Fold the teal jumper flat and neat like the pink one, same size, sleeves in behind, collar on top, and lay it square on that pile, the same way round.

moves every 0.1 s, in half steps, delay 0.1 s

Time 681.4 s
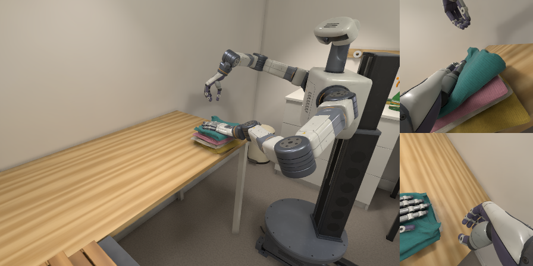C525 R521582546512599490402513515022t515528625i521565625m504565626r487566622l472567609e592543612 L525622503463586535563551442031t557396575i526357597m504345600r482355597l460377585e569578390

L496470498t499500500
R500500500 L497456495t497499500
L495444489498496501500
L493440478497492499500t499499500
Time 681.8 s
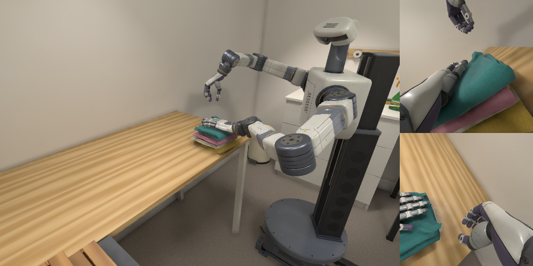C525 R521582546512599490402513515022t515528625i521565625m504565626r487566622l472567609e592543612 L525615502463586535563551442031t556397575i526357597m504345600r482355597l460377585e569574389

L491442468496490498500
L487448458497488495500e518456476
L486454454498488497500t501500500
L485462452498490497500
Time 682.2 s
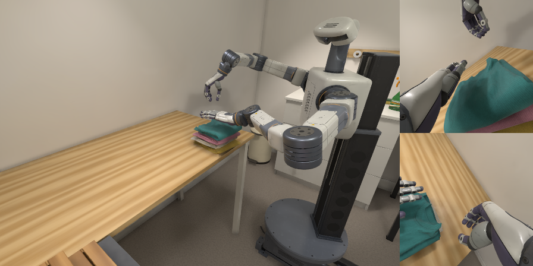C525 R521582546512599490402513515022t515528625i521565625m504565626r487566622l472567609e592542612 L522603494462587530569548446031t556396575i526357597m504345600r482355597l460377585e573566384

L486468449498490497500
L484470446498490497500
L485476445497492495500t498499500
L486480449498494497500
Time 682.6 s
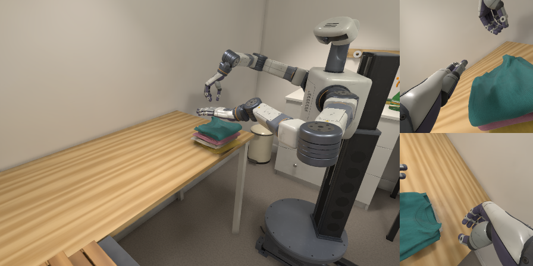C525 R521582546512599490402513515022t515528625i521565625m504565626r487566622l472567609e592543612 L519596483462589526574546450031t557397575i526357597m504345600r482355597l460377585e581562378

L488486457497494499500
L490492466497494499500t501500500
L494498480
hold
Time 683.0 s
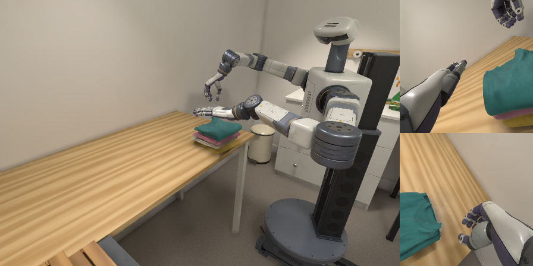C525 R521582546512599490402513515022t515528625i521565625m504565626r487566622l472567609e592543612 L517593474462590522576544453031t556396574i526357597m504345600r482355597l460377585e586561374

Lt499500500
Lt498499500
hold
Lt500499500
L502502506t500500499
L507510517502502499500t501500500
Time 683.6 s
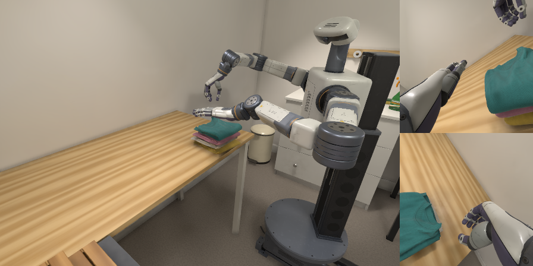C525 R521582546512599490402513515022t515528625i521565625m504565626r487566622l472567609e592543612 L517594474462590522576544453031t556396574i526357597m504345600r482355597l460377585e585561375

L513518530502506499500t499500500
L518524541500508500500
L523528552501510502500t499500500e467506522
L524530558501510502500t498499500
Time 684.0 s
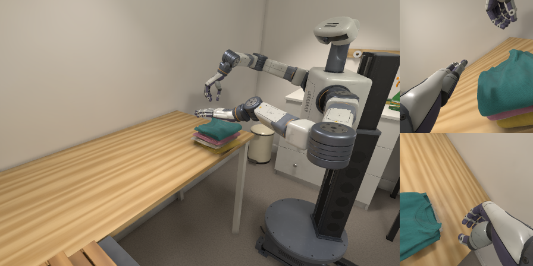C525 R521582546512599490402513515022t515528625i521565625m504565626r487566622l472567609e592543612 L520598481463590525574544450031t557397574i526357597m504345600r482355597l460377585e580562378

L526530564501510502500
L527530566503510501500
L526528569501512502500t501501500
L526524572500512500500t501500500
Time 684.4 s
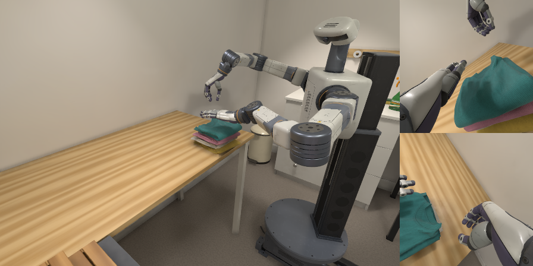C525 R521582546512599490402513515022t515528625i521565625m504565626r487566622l472567609e592543612 L526604495465589529570546445030t555396574i526357597m504345600r482355597l460377585e570567387

L524522576499510498500e448516559
L522520577499510498500e449514565
L520522566499510498500e460512555
L516530547499508498500
